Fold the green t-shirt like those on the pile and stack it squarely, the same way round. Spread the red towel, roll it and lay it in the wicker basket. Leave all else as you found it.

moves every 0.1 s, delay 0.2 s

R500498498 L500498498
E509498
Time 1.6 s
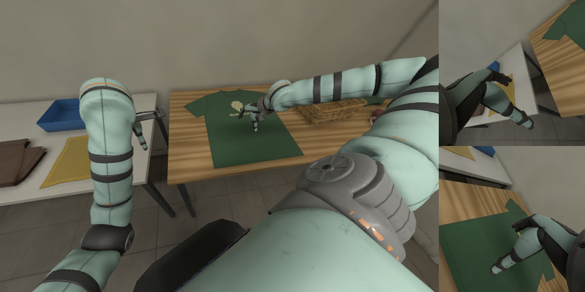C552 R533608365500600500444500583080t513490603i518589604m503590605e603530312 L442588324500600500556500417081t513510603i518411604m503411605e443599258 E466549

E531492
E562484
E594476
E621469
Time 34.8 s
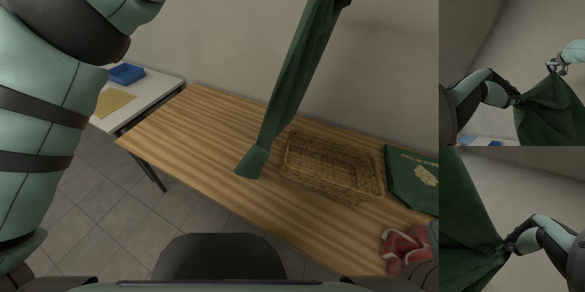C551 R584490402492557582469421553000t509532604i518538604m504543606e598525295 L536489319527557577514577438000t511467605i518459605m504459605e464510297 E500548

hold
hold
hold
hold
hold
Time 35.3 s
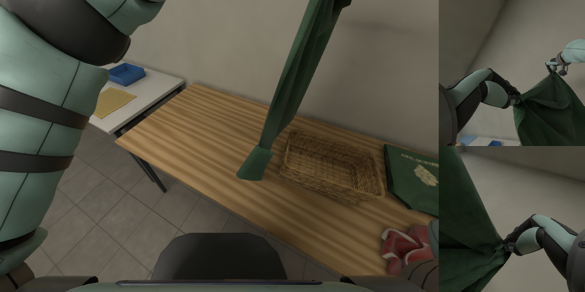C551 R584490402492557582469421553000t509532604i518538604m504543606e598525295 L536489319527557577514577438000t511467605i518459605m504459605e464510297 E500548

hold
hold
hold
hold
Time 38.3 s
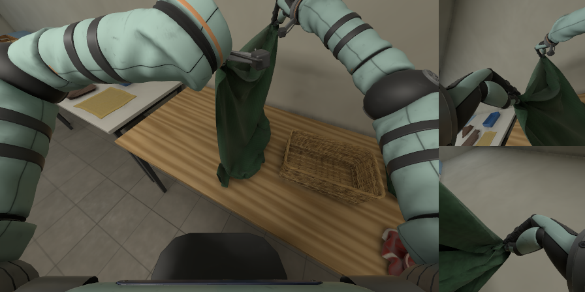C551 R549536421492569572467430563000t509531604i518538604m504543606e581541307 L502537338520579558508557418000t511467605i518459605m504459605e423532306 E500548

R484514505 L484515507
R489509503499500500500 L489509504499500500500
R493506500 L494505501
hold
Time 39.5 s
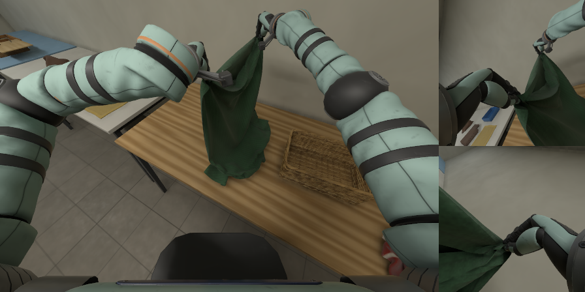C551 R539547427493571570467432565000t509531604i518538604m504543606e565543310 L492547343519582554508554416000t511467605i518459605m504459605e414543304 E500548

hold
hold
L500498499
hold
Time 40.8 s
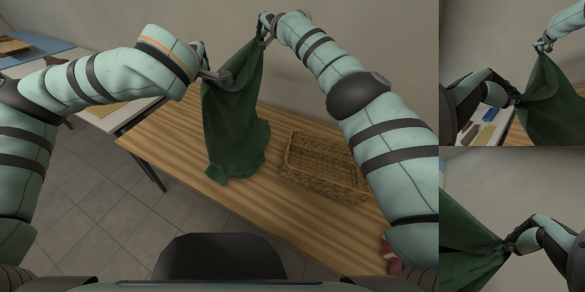C551 R540546427492571570468431565000t509531604i518538604m504543606e565543311 L492546343519582554507554416000t511467605i518459605m504459605e413543305 E500548

B525546502
B528550503
B529551503
B528549503
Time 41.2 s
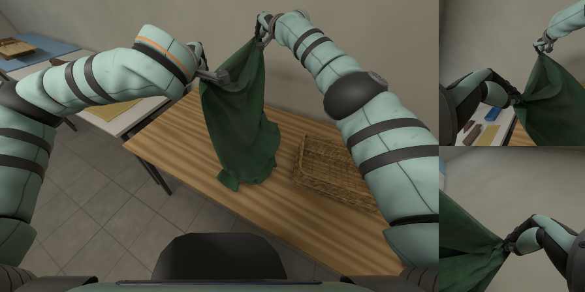C551 R538547427492571570468432565000t509532604i518537604m504543606e564543311 L491547344519582554508554416000t511467605i518459605m504459605e411544305 E500548

B524543502
B520535502
B514525502
L504498496500500501500 B507513501
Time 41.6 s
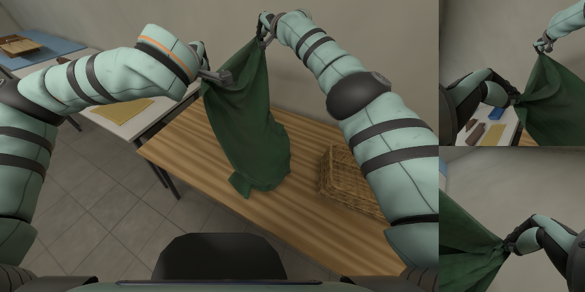C552 R540547427493571570467432566000t509531604i518537604m504543606e568543309 L493547343520582554508553416000t511467605i518459605m504459605e415543303 E500548

hold
hold
L505497496
R499499496
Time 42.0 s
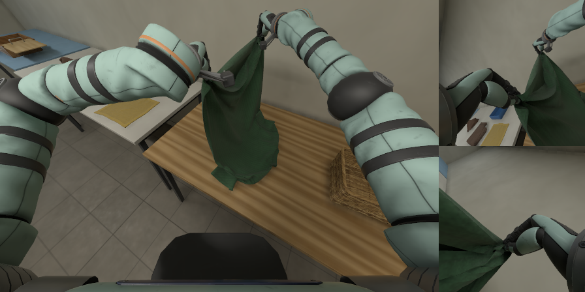C552 R541546426493571570467432565000t509531604i518537604m504543606e569543309 L493547342519582554507553416000t511467605i518459605m504459605e416543303 E500548

hold
hold
hold
hold
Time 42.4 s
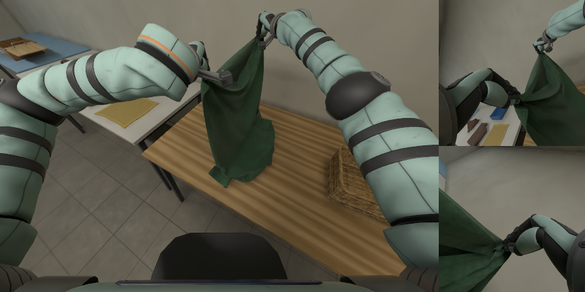C551 R540546427492571570468431565000t509531604i518537604m504543606e565543310 L492547343519582554507554416000t511467605i518459605m504459605e413543305 E500548

hold
hold
hold
hold
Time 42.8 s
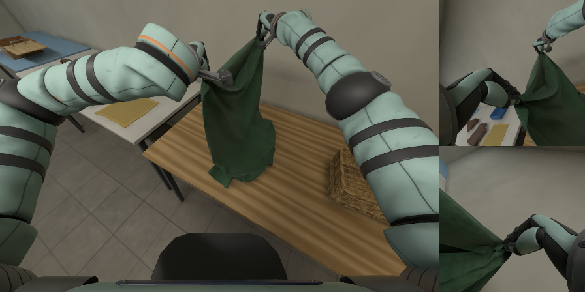C551 R540546427493571570467432565000t509531604i518537604m504543606e566543310 L492547343519582554507554416000t511467605i518459605m504459605e414543304 E500548

hold
hold
hold
hold
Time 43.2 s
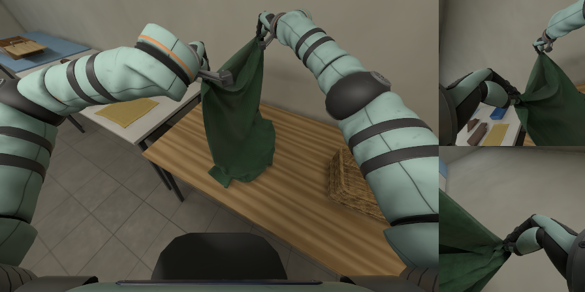C551 R540546427493571570467432565000t509531604i518537604m504543606e566543310 L492547343519582554507554416000t511467605i518459605m504459605e414543304 E500548

hold
hold
hold
hold
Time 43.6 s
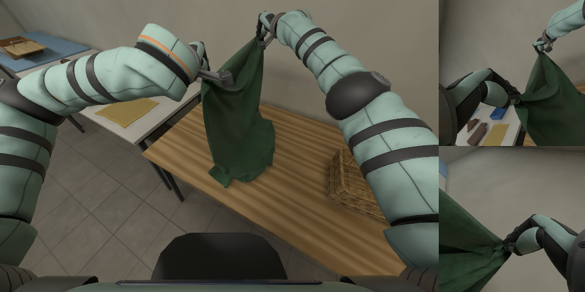C551 R540546427493571570468432565000t509531604i518537604m504543606e566543310 L492547343519582554507554416000t511467605i518459605m504459605e414543304 E500548

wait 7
R501499495 L501499498 B501501500
R502498494 L502498497 B501502500
R503499495 L503498497 B502503501
R504499494 L503498496 B503503501
R505499493 L504499495 B503504501
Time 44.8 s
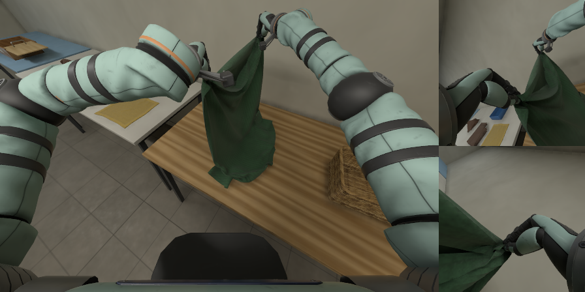C551 R540546426493571570468432565000t509531604i518537604m504543606e568543310 L493547343519582554507554416000t511467605i518459605m504459605e414543304 E500548

R506498493 L506499495 B503505501
R507498492 L507498493 B504506501
R508498491500501500500 L507498492500501500500 B505507501
R509498491 L508498493 B506507502
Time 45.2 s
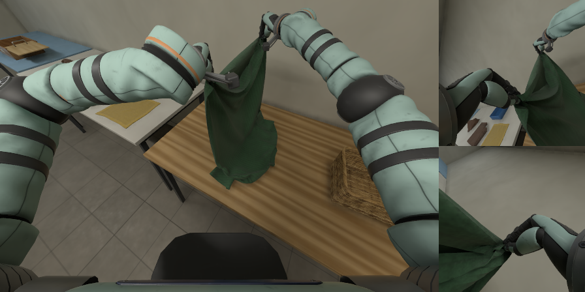C551 R543547425493571570467432565000t509531604i518537604m504543606e573544309 L495547342519582554507554416000t511467605i518459605m504459605e416542305 E500548

R509498491 L508498493 B506508502
R511499490 L510499493 B507509502
R511499489 L510499491 B507510502
R511499489 L511498490500501500500 B507510502
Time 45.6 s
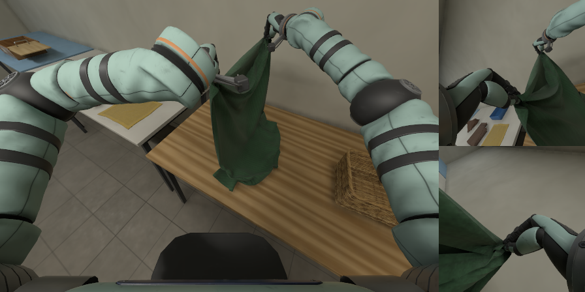C551 R547546422493571570468432566000t509532604i518537604m504543606e580545308 L499547339519582554506554416000t511467605i518459605m504459605e420541306 E500548

R512498489500501500500 L511498490 B508510502
R513498488 L512498490 B509511503
R514499489 L513498490 B509512503
R514499489 L513499490 B509512502
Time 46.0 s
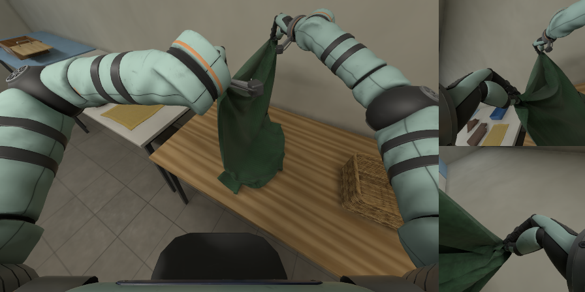C551 R553546418494571570469432566000t509532604i518537604m504543606e588547305 L504547336520582554506554416000t511467605i518459605m504459605e425539308 E500548

R514498488500501500500 L512498489500501500500 B509512502
R515497487 L513498488 B509513503
R516498487 L514498487500501499500 B509513503
R515498487 L514498488 B510513503
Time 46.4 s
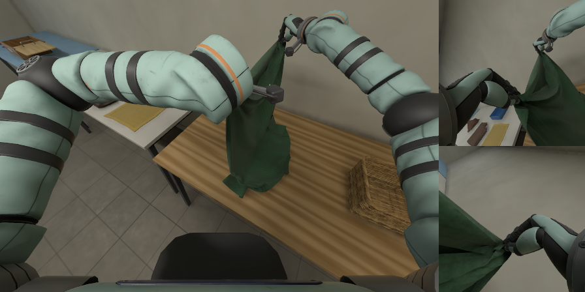C551 R560547414494571571469432566000t509532604i518537604m504543606e596548301 L510547332520582553505553416000t511467605i518459605m504459605e432536308 E500548

R515499487500501500500 L514498489 B510513503
R516499488 L514499489500501500500 B510513503
R516498487e514497490 L514499488 B510513503
R515497487e514495488 L513498487 B510514503
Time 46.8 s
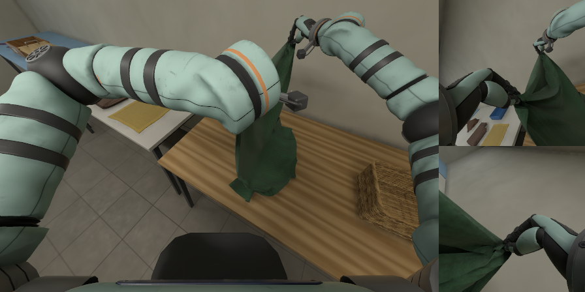C551 R567546409495570571470431566000t509532604i518537604m504543606e604549297 L517547328521582553505553416000t511467605i518459605m504459605e439532308 E500548

R515498487 L513498487500501500500 B510514503
R514498486500501500500 L513498487 B510513503
R514498487 L513498488e518499498 B510513503
R516499488 L514498488e516498498 B510513502
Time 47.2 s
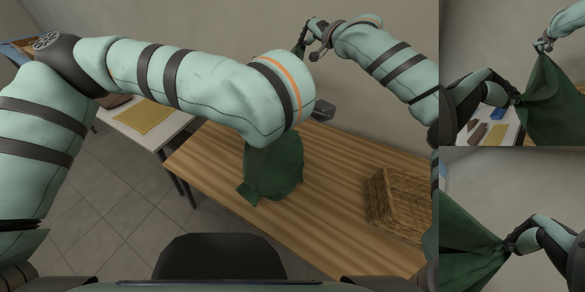C551 R575547404495570571470431566000t509532604i518537604m504543606e610548291 L524547323521582553504554416000t511467605i518459605m504459605e446528307 E500548

R515499488 L513498489500501500500 B509512502
R514497488500501499500 L512498489 B509512503
R513498487 L512499488 B509512503
R512498488 L511498489500501499500 B508512502
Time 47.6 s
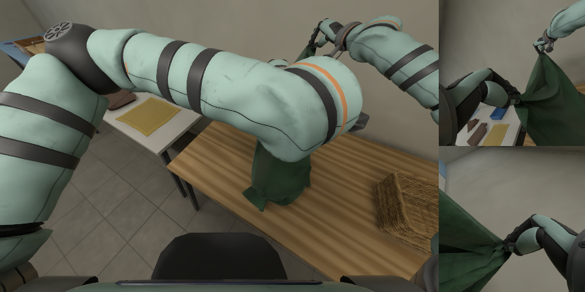C551 R582547399496570571471431567000t509532604i518537604m504543606e616547285 L530547319521582553503553416000t511467605i518459605m504459605e454525306 E500548

R512498489 L511498489 B508511502
R511498490500501500500 L509498490 B508510503
R511498490 L510498491 B508510502
R511498491 L510499491500501500500 B507509502
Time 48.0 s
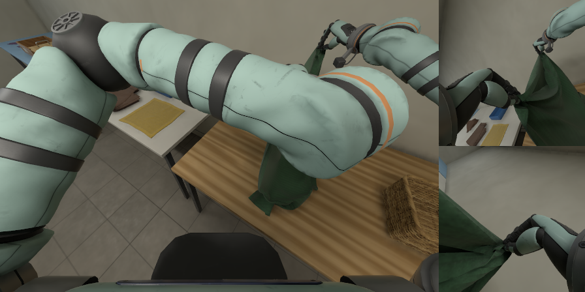C551 R588546395497570571471431567000t509532604i518537604m504543606e620546280 L536547314522582553502553415000t511467605i518459605m504459605e460522304 E500548

R508498491 L508499491 B506508502
R508498491 L507498492e509502498 B506508502
R507498492 L506498492e509503498 B505508501
R506498493500501500500 L505498493 B505507501
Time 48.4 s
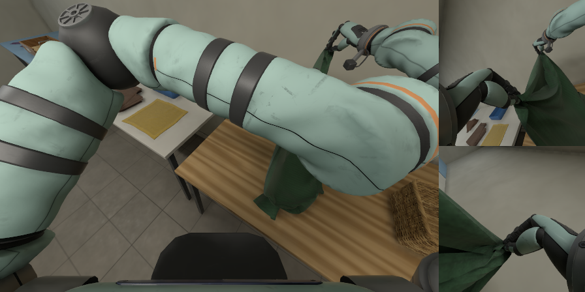C551 R593547391497571571472431567000t509532604i518537604m504543606e623545275 L541547311522582552502553415000t511467605i518459605m504459605e464520301 E500548

R505498493 L504498494 B504505501
R504498494 L504498495 B504504501
R504499495 L504499495 B503504501
R503498496 L503499496 B502503501
